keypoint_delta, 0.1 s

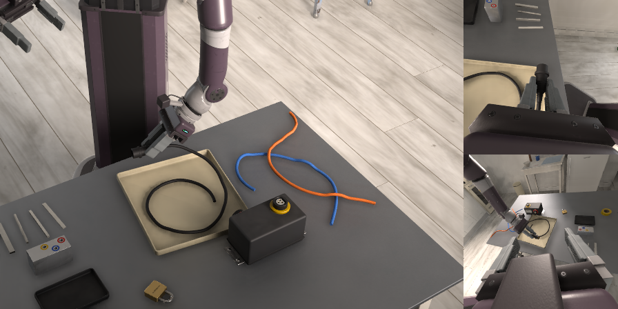R -385 960 1481, 75 44 -50, -58 6 -81, 94. L -150 1250 1436, -67 71 -22, -34 -3 94, 21. Camera 1352, 3 66 75, 100 -4 0

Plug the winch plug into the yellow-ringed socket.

R500500500500500500500500500 L508479489517512490500509529
